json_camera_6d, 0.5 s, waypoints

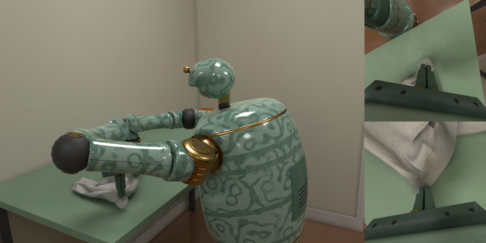R -195 217 1349, 6 97 25, -90 -6 44, 2. L -203 237 1083, 6 97 24, -94 13 -32, 2. Base. Camera 548, -5 -97 -24
{"right": {"position": [-0.195, 0.217, 1.349], "rotation": [-0.437, 0.253, -0.863, -0.898, -0.063, 0.436], "gripper": 0.002}, "left": {"position": [-0.203, 0.237, 1.083], "rotation": [0.346, 0.205, -0.916, -0.937, 0.135, -0.323], "gripper": 0.002}, "base": [0.000, 0.000, 0.000]}

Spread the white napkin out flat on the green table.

{"right": {"position": [-0.191, 0.165, 1.352], "rotation": [-0.433, 0.254, -0.865, -0.900, -0.063, 0.432], "gripper": 0.000}, "left": {"position": [-0.225, 0.196, 1.090], "rotation": [0.131, 0.262, -0.956, -0.991, 0.023, -0.129], "gripper": 0.000}, "base": [0.000, 0.001, 0.000]}
